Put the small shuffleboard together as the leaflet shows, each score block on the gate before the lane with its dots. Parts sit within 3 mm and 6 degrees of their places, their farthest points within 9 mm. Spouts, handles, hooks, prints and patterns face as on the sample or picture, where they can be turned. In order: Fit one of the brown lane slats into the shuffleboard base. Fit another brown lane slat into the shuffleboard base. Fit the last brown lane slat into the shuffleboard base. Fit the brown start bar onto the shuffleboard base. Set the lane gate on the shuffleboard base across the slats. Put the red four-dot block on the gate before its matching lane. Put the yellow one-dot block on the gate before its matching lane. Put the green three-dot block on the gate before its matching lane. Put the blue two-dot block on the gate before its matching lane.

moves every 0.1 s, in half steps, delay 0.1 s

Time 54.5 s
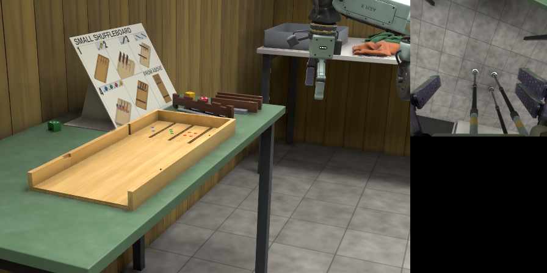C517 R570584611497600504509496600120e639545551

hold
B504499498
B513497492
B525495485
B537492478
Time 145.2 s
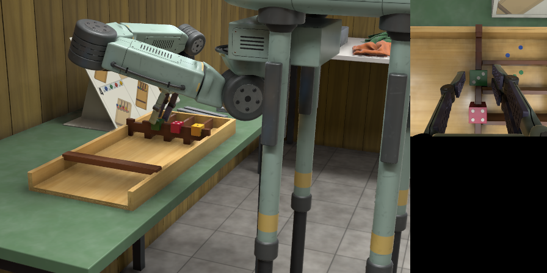C517 R467611665464592515539500592047e438549581

R500446500
R500462500
R500484500
hold
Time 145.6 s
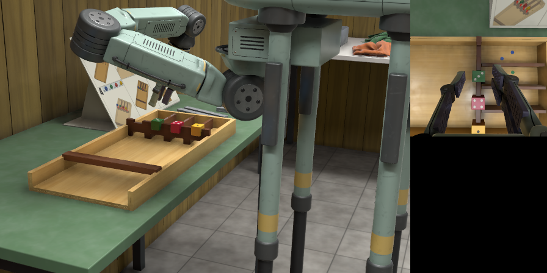C517 R467601665464592515539500592047e439546580

hold
B500499500
B500498500
B500495500
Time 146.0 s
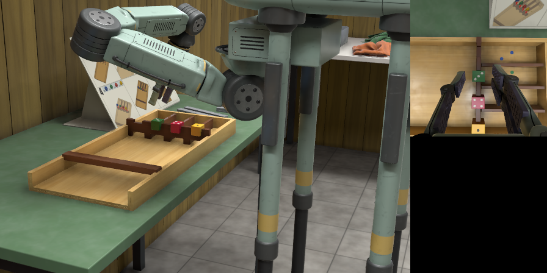C517 R467601665464592515539500592047e439546581

B500492500
B500490500
B500487500
B500485500
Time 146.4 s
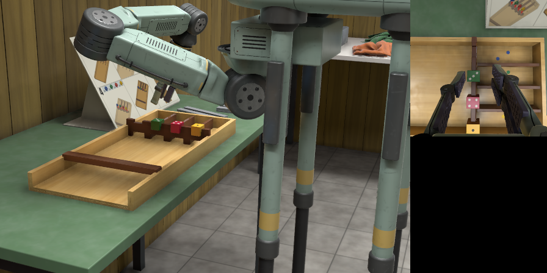C517 R469601668464592515539500592047e440546583

B500482500
B501480500
B501477500
B500475500
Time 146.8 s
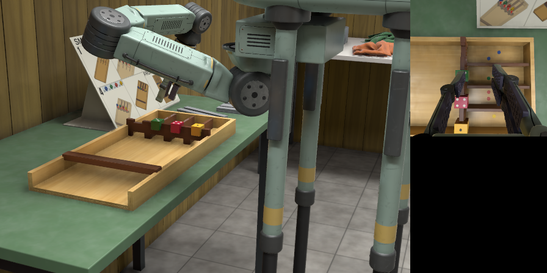C517 R472601675464592515539500592047e443546590

B500473500
B500472501
B501469501
B501467500
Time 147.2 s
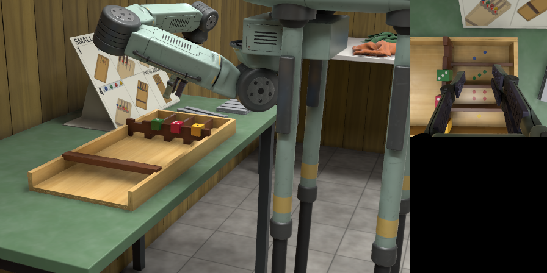C517 R477601686464592515539500592047e448546600

B500465500
B500464500
B500463500
B501461500
